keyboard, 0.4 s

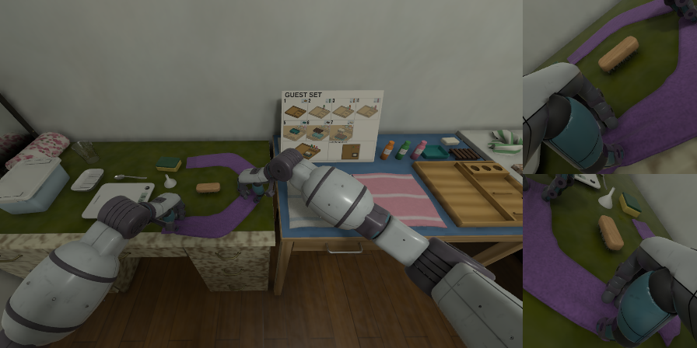R -44 648 507, -5 100 2, -86 -5 51, 23, tips 21 33 153, 30 76 155, 6 78 154. L -301 649 398, 0 100 4, -7 4 -100, 24, tips 21 -33 153, 30 -76 155, 6 -78 154. Base. Head 0 46. Camera 1394, 0 72 70, 100 0 0

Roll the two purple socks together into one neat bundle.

R> a1 r1 s1 x14 thumb 0 5 0 index 0 -7 0 middle 0 -6 0 L> x15 thumb 0 -5 0 index 0 8 0 middle 0 6 0
